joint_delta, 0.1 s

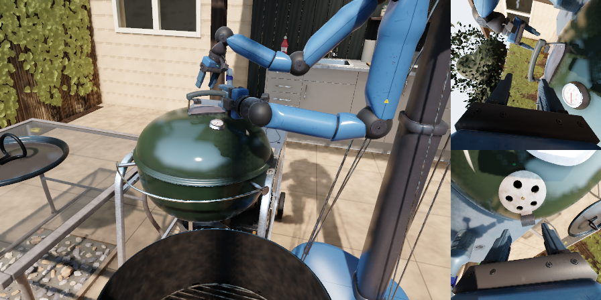R joints -7 35 78 -6 -91 41, 704 -160 1086, 38 -6 -92, 54 83 17, 62. L joints 8 -6 103 85 -53 9, 551 100 1115, 71 -71 0, 0 0 -100, 54. Torso joints 816. Camera 281 1123 1392, 22 -88 -42, -97 -26 4

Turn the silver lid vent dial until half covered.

R500519463502507501500 L515492513502485502500
